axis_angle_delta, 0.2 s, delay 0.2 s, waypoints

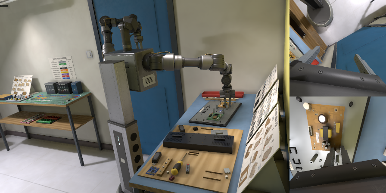R 539 -488 40, 0 0 -100, 47 -88 0, 20. L 430 289 510, 0 0 -100, 44 90 0, 110. Base. Camera -1052 -1323 738, 64 71 -30, 70 -70 -15

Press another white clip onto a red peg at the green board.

right position: 0.0 0.0 0.9; rotation: 0.15 -0.97 -0.17 0.4
left position: 0.0 0.0 0.0
base: 0.0 0.0 0.0
